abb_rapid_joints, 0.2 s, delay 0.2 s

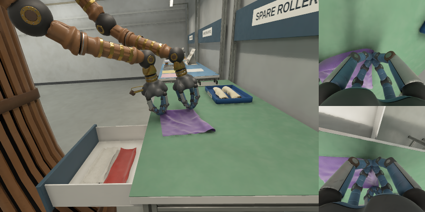R joints -47 25 12 48 -3 -62 -22, 585 199 857, 13 15 -98, 50 84 19, 2, tips 0 -10 176, 10 0 176, 1 12 176, -12 -2 177. L joints 31 32 -64 51 25 -55 -101, 758 256 861, 26 1 -97, 49 86 14, 5, tips 0 13 179, 11 -1 178, -1 -12 178, -10 1 177. Torso joints 705. Base. Camera 660 -610 1186, -9 93 -34, 100 7 -7
T_ROB_R: MoveAbsJ [-46.8,25.2,11.8,48.3,-3.1,-61.6,-22.3], vmax, fine, tool0;
T_ROB_R: g_MoveTo 2.4;
T_ROB_R: Set_thumb [0.0,-10.4,176.4];
T_ROB_R: Set_index [10.5,0.3,175.9];
T_ROB_R: Set_middle [1.3,11.6,176.5];
T_ROB_R: Set_ring [-11.7,-1.5,176.6];
T_ROB_L: MoveAbsJ [31.5,32.1,-63.9,51.4,24.7,-55.5,-101.0], vmax, fine, tool0;
T_ROB_L: g_MoveTo 5.0;
T_ROB_L: Set_thumb [0.0,13.0,178.8];
T_ROB_L: Set_index [10.7,-0.5,177.7];
T_ROB_L: Set_middle [-0.6,-11.6,178.0];
T_ROB_L: Set_ring [-9.9,0.7,177.1];
Set_torso [705.4];
Set_base [0.0,0.0,0.0];

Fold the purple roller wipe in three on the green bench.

T_ROB_R: MoveAbsJ [-48.1,24.0,13.3,53.3,-3.4,-65.3,-22.6], vmax, fine, tool0;
T_ROB_R: g_MoveTo 0.0;
T_ROB_R: Set_thumb [0.0,-3.0,171.7];
T_ROB_R: Set_index [-2.7,-0.2,168.0];
T_ROB_R: Set_middle [-0.4,-2.8,167.3];
T_ROB_R: Set_ring [2.6,0.2,168.0];
T_ROB_L: MoveAbsJ [34.2,31.5,-64.9,56.3,23.8,-59.0,-100.5], vmax, fine, tool0;
T_ROB_L: g_MoveTo 0.0;
T_ROB_L: Set_thumb [0.0,7.8,176.0];
T_ROB_L: Set_index [4.5,-0.2,174.4];
T_ROB_L: Set_middle [-0.3,-4.8,174.5];
T_ROB_L: Set_ring [-3.8,-0.2,173.9];
Set_torso [686.5];
Set_base [0.0,-0.1,0.0];
